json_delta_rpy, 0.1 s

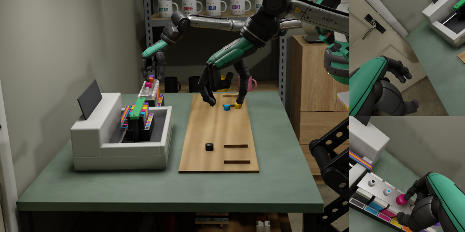R 683 -243 146, 0 1 -100, 100 3 0, 16, tips 15 25 124, 15 68 125, 7 44 68, -10 40 60, -22 40 54. L 430 430 247, 0 0 -100, -100 0 0, 43, tips 15 -18 125, 24 -76 125, 6 -76 125, -10 -40 66, -21 -39 59. Base. Camera 432 1466 528, 10 -95 -29, -99 -9 -4

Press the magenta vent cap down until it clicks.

{"right": {"position": {"x": 0.1, "y": -0.5, "z": -3.0}, "middle": {"middle_x": 0.0, "middle_y": -0.1, "middle_z": 1.4}, "ring": {"ring_x": 0.3, "ring_y": -0.2, "ring_z": 0.9}, "little": {"little_x": 0.4, "little_y": -0.8, "little_z": 2.0}}, "left": {"grip": 0.44}}
